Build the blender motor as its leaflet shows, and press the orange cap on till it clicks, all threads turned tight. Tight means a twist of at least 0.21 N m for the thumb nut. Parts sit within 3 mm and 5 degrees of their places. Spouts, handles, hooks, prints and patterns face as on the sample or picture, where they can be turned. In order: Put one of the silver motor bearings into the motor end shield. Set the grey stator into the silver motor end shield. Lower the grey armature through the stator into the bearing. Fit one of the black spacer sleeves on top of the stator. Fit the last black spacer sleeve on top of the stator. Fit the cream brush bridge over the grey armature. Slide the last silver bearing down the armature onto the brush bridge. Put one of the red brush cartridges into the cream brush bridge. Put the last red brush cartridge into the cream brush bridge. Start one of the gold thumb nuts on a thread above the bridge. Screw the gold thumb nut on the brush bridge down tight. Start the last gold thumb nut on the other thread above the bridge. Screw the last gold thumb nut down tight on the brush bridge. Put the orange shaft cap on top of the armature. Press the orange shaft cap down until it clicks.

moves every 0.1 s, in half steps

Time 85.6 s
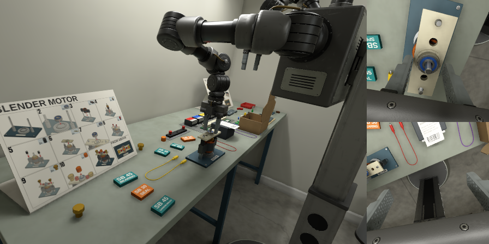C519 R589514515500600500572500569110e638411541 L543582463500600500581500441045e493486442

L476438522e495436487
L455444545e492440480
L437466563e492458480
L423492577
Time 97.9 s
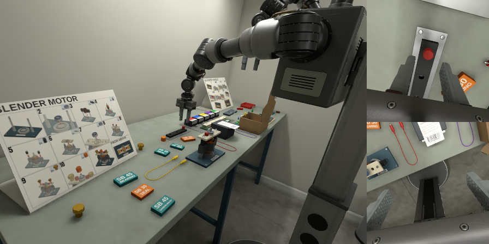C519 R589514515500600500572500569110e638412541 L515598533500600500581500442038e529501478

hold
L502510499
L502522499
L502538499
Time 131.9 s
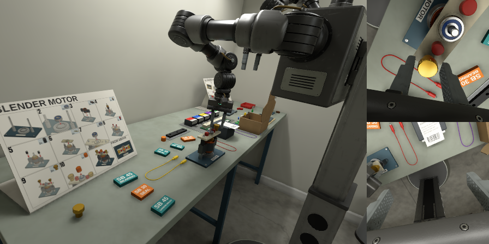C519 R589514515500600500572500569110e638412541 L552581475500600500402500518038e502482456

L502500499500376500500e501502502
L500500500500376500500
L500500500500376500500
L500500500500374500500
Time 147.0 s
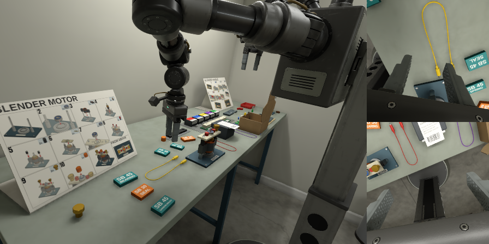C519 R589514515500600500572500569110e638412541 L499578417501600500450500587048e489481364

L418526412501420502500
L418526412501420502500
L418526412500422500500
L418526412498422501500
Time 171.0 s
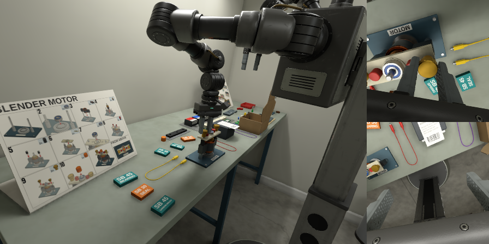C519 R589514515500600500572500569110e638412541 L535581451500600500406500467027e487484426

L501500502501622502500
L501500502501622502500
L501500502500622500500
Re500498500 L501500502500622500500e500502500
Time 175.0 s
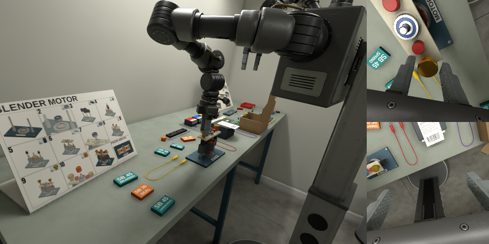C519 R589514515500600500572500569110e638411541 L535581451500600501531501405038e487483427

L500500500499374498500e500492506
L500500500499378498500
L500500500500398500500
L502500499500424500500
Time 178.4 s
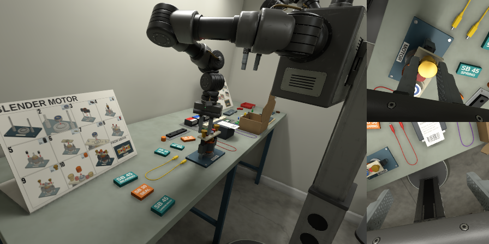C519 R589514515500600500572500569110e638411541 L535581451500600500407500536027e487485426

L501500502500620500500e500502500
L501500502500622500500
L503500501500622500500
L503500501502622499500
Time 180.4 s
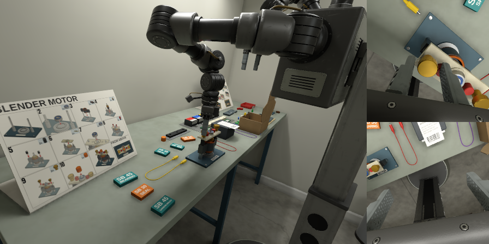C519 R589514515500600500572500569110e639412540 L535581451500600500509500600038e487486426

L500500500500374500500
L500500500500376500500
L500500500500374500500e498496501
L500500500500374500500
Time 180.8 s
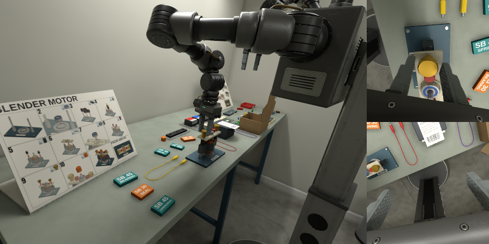C519 R589514515500600500572500569110e639411541 L535581451500600500432500573038e487485426

L500500500500374500500
L500500500500376500500e501494502
L500500500500376500500
L500500500500374500500
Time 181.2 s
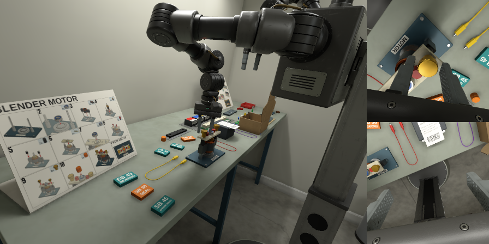C519 R589514515500600500572500569110e638411541 L535581451500600500400500499038e487484426

L502500499500374500500e500496504
L500500500500376500500
L500500500500374500500
L500500500500374500500e500494504
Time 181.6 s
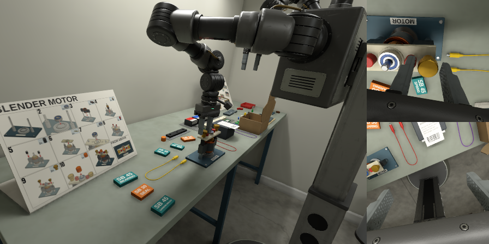C519 R589514515500600500572500569110e639412541 L535581451500600500434500425038e487484426

L500500500500374500500
L500498500500374500500
L500500500500374500500
L500500500500374500500e502494506
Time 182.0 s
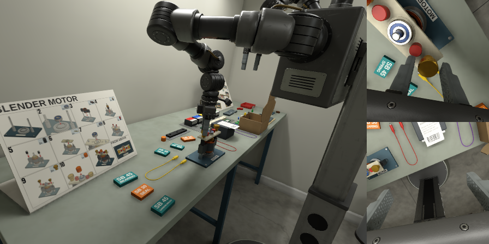C519 R589514515500600500572500569110e639412541 L535581451500600501512501401038e487483427

L502500499500374500500
L500498500500374500500
L503500501499380498500
L500500500499398498500e500494504
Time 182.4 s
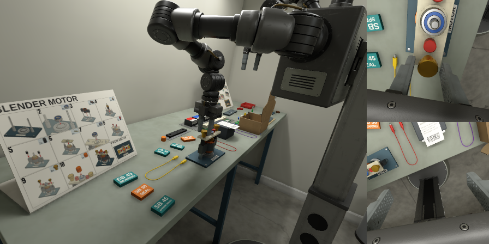C519 R589514515500600500572500569110e638411541 L535581451500600500575501434038e487482428

L500500500500424500500
L500500500500456500500
hold
hold
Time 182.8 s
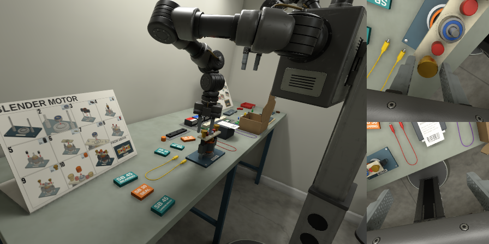C519 R589514515500600500572500569110e639411541 L535581451500600500597500474038e487482428

hold
L500500500500500500462
hold
hold
hold
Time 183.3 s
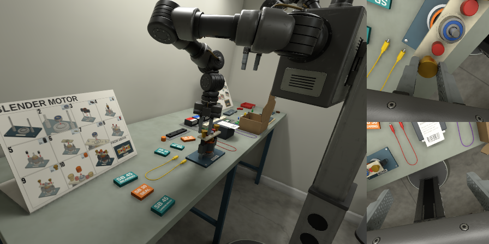C519 R589514515500600500572500569110e639411541 L535581451500600500597500474027e487482428

hold
hold
L500498500500508500500
L500498500500522500500
L500498500500550500500
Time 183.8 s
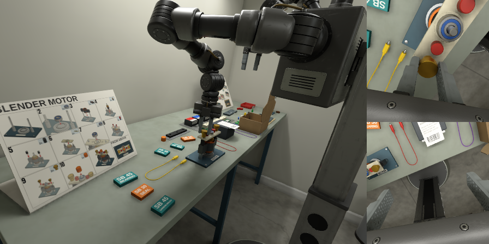C519 R589514515500600500572500569110e639411541 L535581451500600500594500465027e487482428

L500498500500586500500
L500500500500610500500
L500500500500618500500e500498500
L500500500500620500500
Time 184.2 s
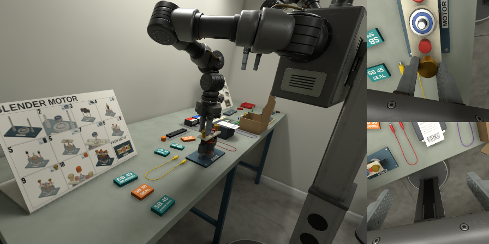C519 R589514515500600500572500569110e639411541 L535582451500600500556500417027e487483427

L500500500501620502500
L500500500501622502500
L500500500500622500500
L500500500500622500500e499502498
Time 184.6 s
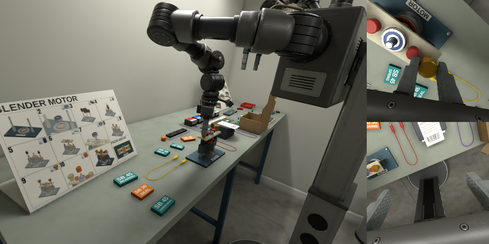C519 R589514515500600500572500569110e639411541 L535582451500600500469500405027e487484427

L500500500500622500500
L501500502500622500500
Re500502500 L501500502500622500500e499502498
L501500502500622500500
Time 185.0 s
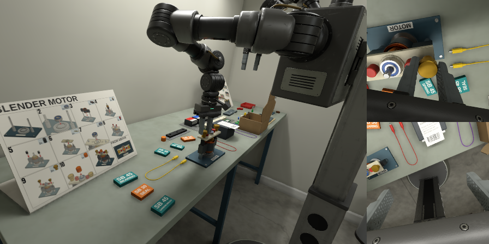C519 R589514515500600500572500569110e638411541 L535582451500600500410500457027e487484427

L501500502500622500500
Re499500498 L501500502500620500500e499502496
L501500502500620500500
L501500502500620500500
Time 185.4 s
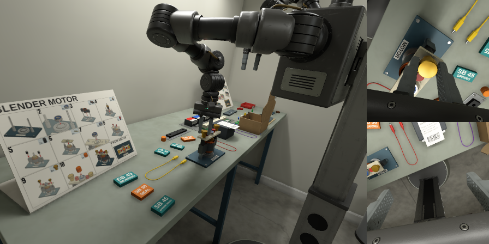C519 R589514515500600500572500569110e638411541 L535582451500600500403500526027e487485427

L501500502500622500500e497504497
L501500502500622500500
L501500502500620500500
L503500501500622500500e498500501
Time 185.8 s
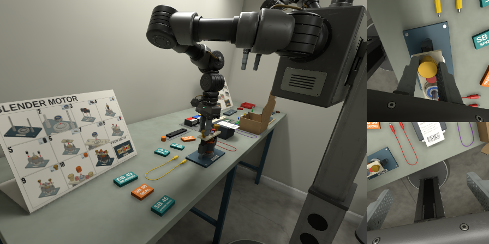C519 R589514515500600500572500569110e638411541 L535582451500600500461500592027e487486426

L503500501500624500500
L503500501500624500500
L500500500500622500500
L498500501500612500500e496502495
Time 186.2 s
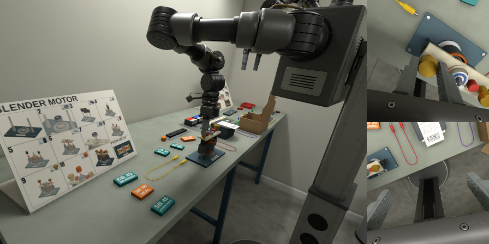C519 R589514515500600500572500569110e638411541 L535582451500600500539500592028e487487426

L498500501500590500500
L501500502500560500500
L503500501500532500500
hold
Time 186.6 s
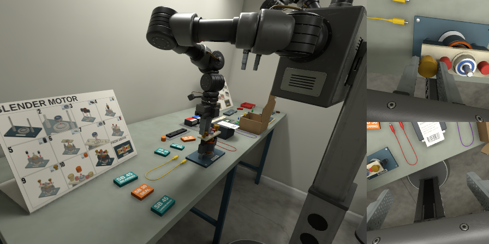C519 R589514515500600500572500569110e638411541 L535582451500600500568500573027e487487426

hold
hold
L501500502500500500514
hold
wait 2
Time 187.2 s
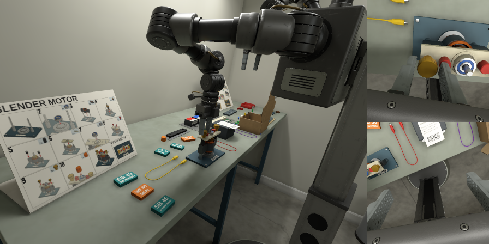C519 R589514515500600500572500569110e638411541 L535582451500600500568500573041e487487426

hold
hold
hold
hold
L499500498500494500497
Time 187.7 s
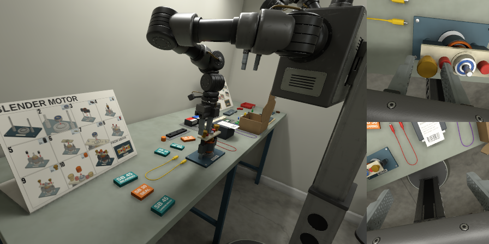C519 R589514515500600500572500569110e638411541 L535582451500600500568500573041e487487426

L500500500500486500500
L500500500500460500500
L500498500500434500500e501492504
L500498500500410500500
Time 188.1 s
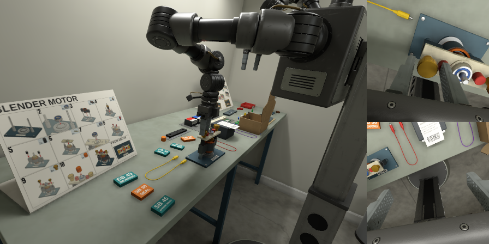C519 R589514515500600500572500569110e638411541 L535582451500600500542500591038e487487426

L502500499500400500500
L502500499500394500500
L500500500500398500500e501496502
L500500500500414500500
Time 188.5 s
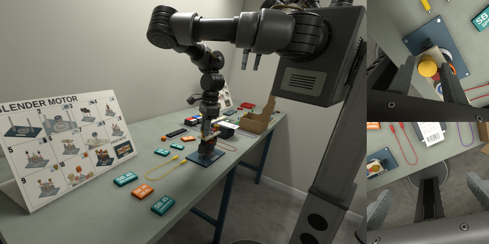C519 R589514515500600500572500569110e638411541 L535582451500600500483500599038e487486426

L500500500500436500500
L500500500502464499500
hold
L500500500500496500500
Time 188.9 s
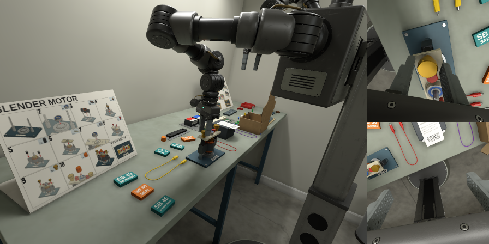C519 R589514515500600500572500569110e638411541 L535582451500600500455500589038e486486425

hold
hold
hold
L502500499500502500462
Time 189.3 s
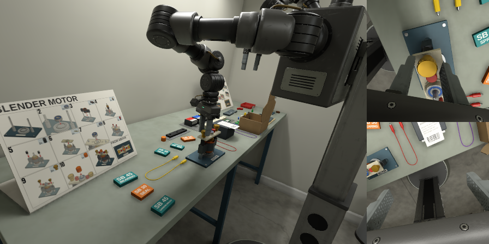C519 R589514515500600500572500569110e638411541 L535582451500600500454500589038e487486426

hold
hold
hold
hold
hold
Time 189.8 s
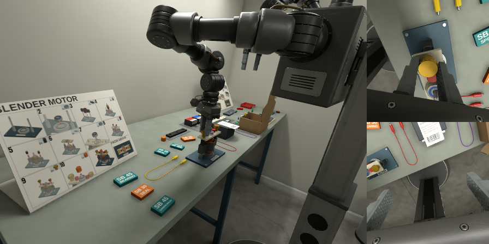C519 R589514515500600500572500569110e638411541 L535582451500600500455500589027e487486426

L500500500500508500500
L500500500500524500500
L500500500500554500500
L500500500500590500500e500500500
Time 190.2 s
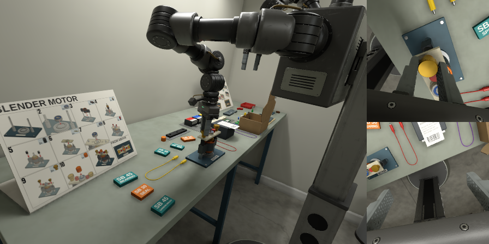C519 R589514515500600500572500569110e638411541 L535582451500600500469500595027e487486426

L500500500500618500500
L500500500500630500500
L500500500500620500500e499502498
L498500501500598500500
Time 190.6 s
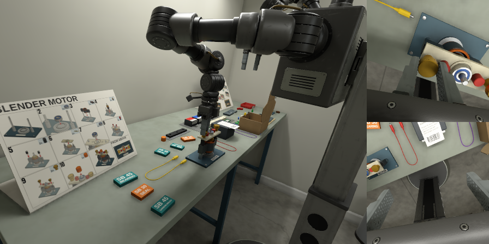C519 R589514515500600500572500569110e639411541 L535582451500600500552500586028e486487425

L501500502500564500500
L501500502500534500500
hold
hold
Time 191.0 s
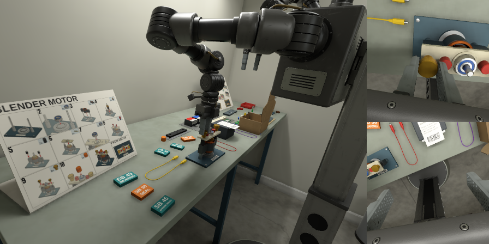C519 R589514515500600500572500569110e638411541 L535582451500600500568500573027e487487426

hold
L501500502500500500514
hold
hold
hold
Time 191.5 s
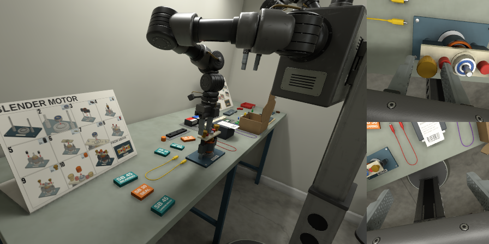C519 R589514515500600500572500569110e638411541 L535582451500600500568500573041e487487426

hold
hold
L499486498500500500505
L496474501
L481474518502492499500
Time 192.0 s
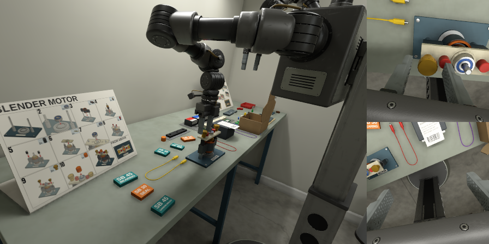C519 R589514515500600500572500569110e638411541 L534580451500600500568500573046e486485425

L463488536500482500500
L440508556500464500500e496492491
L424524570500450500500
L415534578500436500500
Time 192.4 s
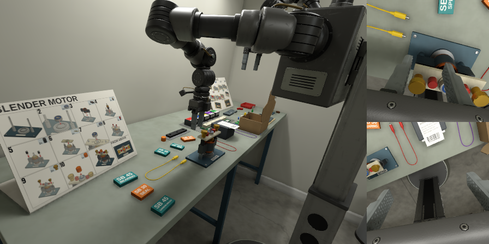C519 R589514515500600500572500569110e638411541 L524580461500600500552500586046e486483423

L414536581500428500500
L415538580501422502500
L415540580501420502500
L415546580501422502500
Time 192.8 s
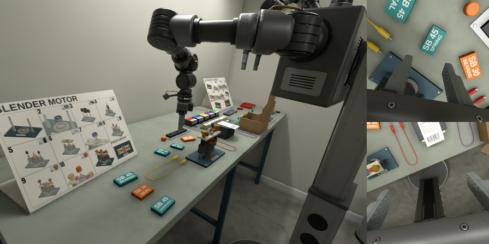C519 R589514515500600500572500569110e638411541 L508587476500600499504500600046e487489428

L419546579503428501500
L423550573501438502500
L435550564501450502500
L455544545501468502500
